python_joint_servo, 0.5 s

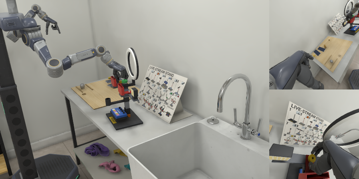R joints 75 60 -77 80 34 -67 39, 526 -502 243, -1 -1 -100, 82 -58 0, 26, tips 15 27 124, 24 68 125, 6 67 125, -10 40 66, -21 39 60. L joints 92 80 -49 110 108 -96 0, 347 330 495, -8 -16 -98, -91 42 0, 62, tips 15 5 124, 15 -99 126, 6 -44 74, -10 -40 66, -21 -40 59. Torso joints 743. Base. Camera -224 -2049 828, 45 82 -36, 86 -50 -8
right.servo_j([1.306, 1.039, -1.341, 1.404, 0.600, -1.166, 0.677])
right.gripper.move(0.026)
right.move_thumb(0.015, 0.027, 0.124)
right.move_index(0.024, 0.068, 0.125)
right.move_middle(0.006, 0.067, 0.125)
right.move_ring(-0.010, 0.040, 0.066)
right.move_little(-0.021, 0.039, 0.060)
left.servo_j([1.606, 1.391, -0.848, 1.913, 1.883, -1.682, -0.004])
left.gripper.move(0.062)
left.move_thumb(0.015, 0.005, 0.124)
left.move_index(0.015, -0.099, 0.126)
left.move_middle(0.006, -0.044, 0.074)
left.move_ring(-0.010, -0.040, 0.066)
left.move_little(-0.021, -0.040, 0.059)
torso.move(0.743)
base.move(0.000, 0.000, 0.000)

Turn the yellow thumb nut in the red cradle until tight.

right.servo_j([1.192, 1.025, -1.304, 1.371, 0.421, -1.361, 1.056])
right.gripper.move(0.007)
right.move_thumb(0.016, 0.038, 0.121)
right.move_index(0.023, 0.062, 0.124)
right.move_middle(0.006, 0.061, 0.123)
right.move_ring(-0.010, 0.040, 0.062)
right.move_little(-0.020, 0.039, 0.057)
left.servo_j([1.606, 1.388, -0.851, 1.913, 1.879, -1.680, -0.006])
left.gripper.move(0.061)
left.move_middle(0.006, -0.043, 0.073)
